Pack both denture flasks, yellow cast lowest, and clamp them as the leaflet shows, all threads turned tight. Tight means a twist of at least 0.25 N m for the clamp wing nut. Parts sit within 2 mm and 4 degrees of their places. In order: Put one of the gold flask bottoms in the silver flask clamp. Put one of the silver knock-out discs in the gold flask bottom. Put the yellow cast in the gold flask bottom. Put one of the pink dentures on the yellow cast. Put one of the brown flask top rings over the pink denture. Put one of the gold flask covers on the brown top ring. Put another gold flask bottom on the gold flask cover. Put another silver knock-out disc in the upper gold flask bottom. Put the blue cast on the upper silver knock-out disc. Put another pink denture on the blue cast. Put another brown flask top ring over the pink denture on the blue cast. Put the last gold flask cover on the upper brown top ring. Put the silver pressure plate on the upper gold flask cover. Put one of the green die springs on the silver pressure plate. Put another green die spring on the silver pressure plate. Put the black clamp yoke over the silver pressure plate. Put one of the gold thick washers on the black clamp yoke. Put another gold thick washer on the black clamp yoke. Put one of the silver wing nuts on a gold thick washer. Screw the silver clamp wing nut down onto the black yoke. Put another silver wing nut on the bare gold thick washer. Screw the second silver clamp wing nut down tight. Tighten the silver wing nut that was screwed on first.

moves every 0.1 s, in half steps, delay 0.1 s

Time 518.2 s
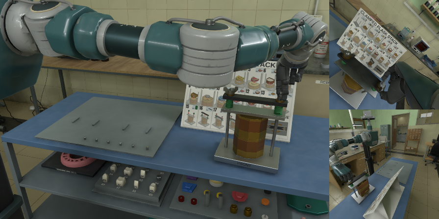C525 R583577443500600501526499596015t506525624i517566625m506543574r490540566l478539559e515528368

Rt515506500
Rt517507500
R499496497500512500500t518507500
R499498497500526500500t519507500i496500500
R498496499500538500500t520507499
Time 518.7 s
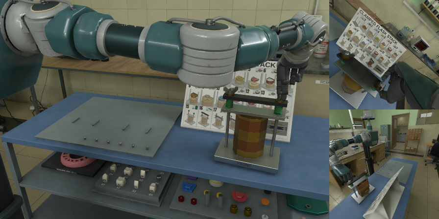C525 R583577443500600501530499596014t508526624i517567626m506543574r490540566l478539559e515528368

R498496499501542498500t521508499
R498496499501534498500t521508498i496499499e493506488
R498496499501520498500t521508498i495499499
Rt522508498i495498499
Rt523509497
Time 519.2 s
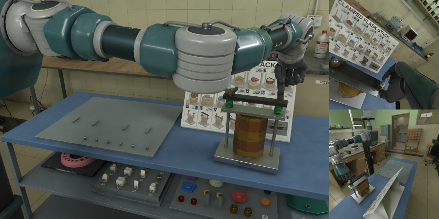C525 R583576443500600501550499587015t510526624i516567626m506543574r490540566l478539559e513529364

Rt524510497
R496498498500500500500t525510497
hold
Rt525511496
Rt526511496i496498498
hold
R498498499500504500500t526512496i496497499
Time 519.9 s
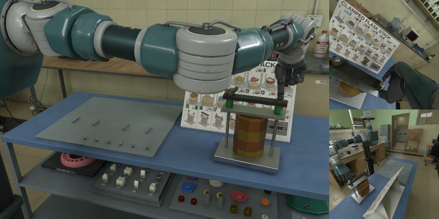C525 R583577443500600501547499588014t511526624i515567625m506543574r490540566l478539559e513529364

R498496499500490500500
R498496499501476498500t526512496
R499498502501468498500i496496499
R499498502499466497500
R497496501498464499500t521512495
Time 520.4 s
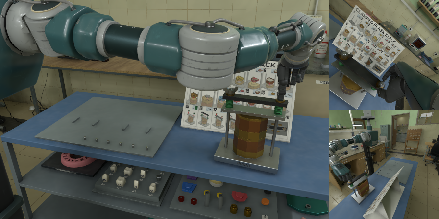C525 R584577443500600502529498596014t517527624i515567626m506543574r490540566l478539559e514529367

R496496503500464500500i497496498
R496496503500464500500
R494494504500466500500t515510496
R492486503500470500500t512510497i497496499
R492480503500476500500t509509497
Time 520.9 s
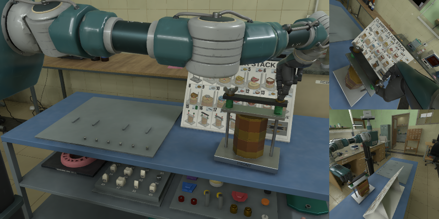C525 R585577443501600501497499600011t527529623i515566625m506543574r490540566l478539559e518526374

R490480502500486500500t506508498
Rt503507498
Rt501507498
Rt500506499
Rt499506499i497499500
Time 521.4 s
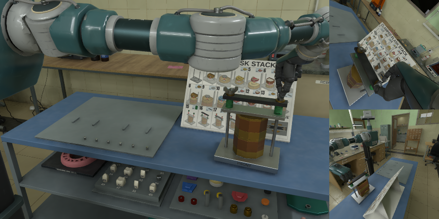C525 R585575443501600501488499599010t528529624i515564625m506543574r490540566l478539559e519525378

R492488503500496500500t498505499i499501500
R494478504500490500500t497505499i500502501
R495484502500488500500t496504499i500502500
R496504498500490500500t491498500
R497520496500492500500t491495501
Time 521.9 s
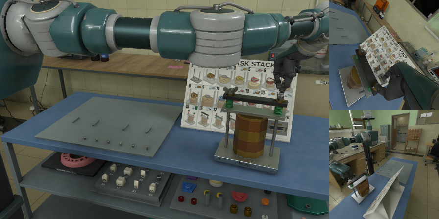C525 R584572444501600501482499598006t523533623i515566625m506543574r490540566l478539559e520524380

R497522496t493494501
R495516497
R492506498
hold
R495498497
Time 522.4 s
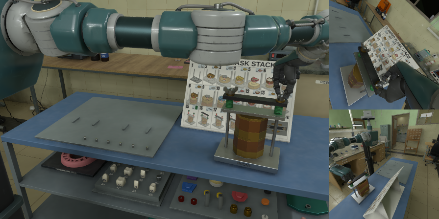C525 R584576443501600501479499598012t515528624i515566625m506543574r490540566l478539559e520523381

hold
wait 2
R496498498
hold
hold
R496498500
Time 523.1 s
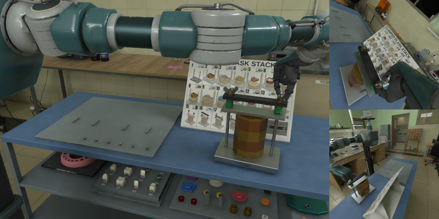C525 R585577443501600501479499598012t515527624i515566625m506543574r490540566l478539559e520523381

hold
hold
R495500497497528501500
R495500497497554501500
R494498495500558500500
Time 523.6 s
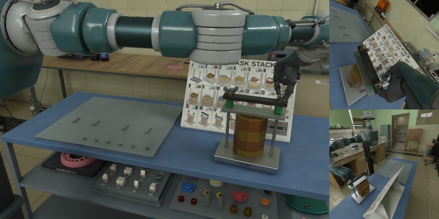C525 R585577444501600501485500599012t515527624i515566625m506543574r490540566l478539559e520524380

R495496497503546499500e481520460
R496496500503538499500
R497496501501534498500
R496498498500534500500
R498498499500536500500
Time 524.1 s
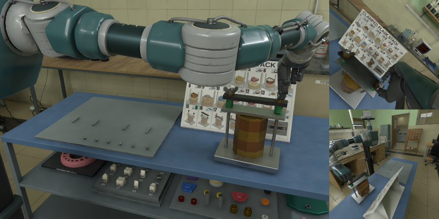C525 R584576444501600501525499597013t515527624i515567625m506543574r490540566l478539559e515528369

R498498499500536500500
R499498497501534498500t503501500i499499500
R500498496501522498500t505502500
Rt507502500
Rt509502500i498500500
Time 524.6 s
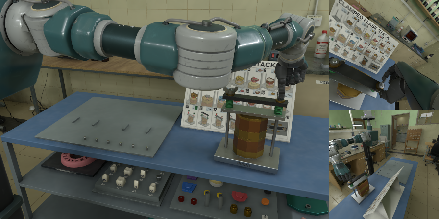C525 R584576444501600501549498587014t509526624i517566626m506543574r490540566l478539559e513529365

Rt510503500
Rt511503500i497500500
R500498496500508500500t512503500
R500498496500520500500t513504500
R500498496500528500500t515504500
R501498494498532499500t516505500i496500500
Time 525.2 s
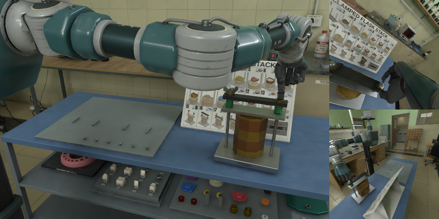C525 R584576444501600502555498583014t508526624i517566626m506543574r490540566l478539559e513528365

R501498494498534499500t518505500
R502500492498534499500t520506499i495501499e500504500
R503500493500534500500t521507500
R504498491500536500500t526507500i494502499
R502498490498532499500t529508500
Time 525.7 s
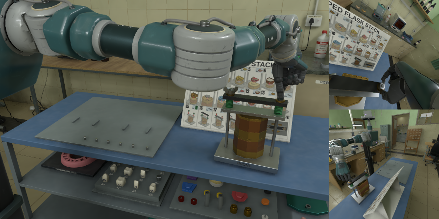C525 R583576445501600502572498570013t500526623i517564625m506543574r490540566l478539559e513529364

Rt531508500i493504500
Rt533508500
Rt534509500i492505500
R506498487t535510499i491505500
R506498487498510499500t536510499i491506500
R506498487498498499500t536511498
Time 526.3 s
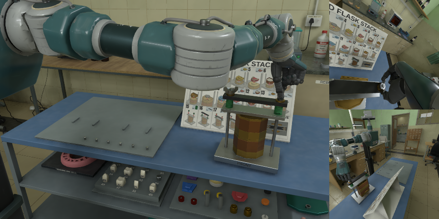C525 R583576445501600501576498565012t497527622i517564625m506543574r490540566l478539559e512528363

R506498487500484500500i490506499
R506498487500476500500t535512498i491506500
R507498490498474499500i490506499
R506498492498472499500t531512497
R506498492498468499500i490504499
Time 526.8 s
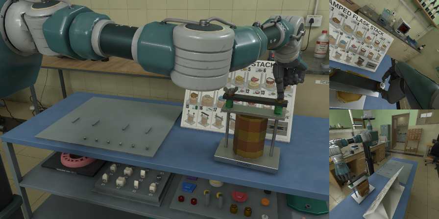C525 R583576444501600502561498580012t505528623i516566625m506543574r490540566l478539559e513528364

R506500492498450499500t529513496
R505500494498428499500t528512496
R504494497501434498500
R499486502501464498500i492500499
R495474502t517507496i493499499
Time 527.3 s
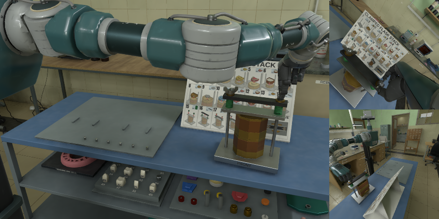C525 R585577443501600501515499599010t522532623i514570625m506543574r490540566l478539559e517527371

R492460503t513506497i493498499
R492452503t510506497
R490456502t505506498i494493499
R496474498t486494503i499496499
Rt482491503i500496499
